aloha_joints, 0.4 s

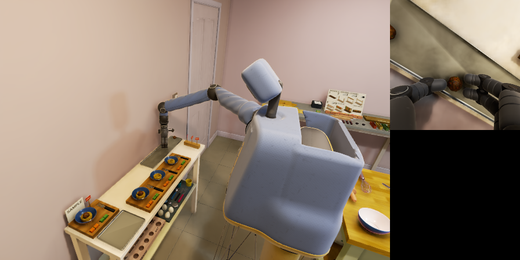R joints 93 50 -116 72 -68 9 -5, 850 -567 15, -1 0 -100, -48 88 1, 32, tips 0 -28 159, 15 27 160, -15 27 160. Torso joints 777. Base. Camera 74 839 994, 30 -84 -46, -93 -36 5
[1.618, 0.876, -2.028, 1.253, -1.180, 0.155, -0.094, 0.21, 0.000, -0.028, 0.159, 0.015, 0.027, 0.160, -0.015, 0.027, 0.160, 0.777, 0.000, 0.000, 0.000]

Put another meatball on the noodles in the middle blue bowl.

[1.618, 0.877, -2.028, 1.254, -1.180, 0.154, -0.094, 0.06, 0.000, -0.016, 0.159, 0.015, 0.015, 0.160, -0.015, 0.015, 0.160, 0.777, 0.000, 0.000, 0.000]
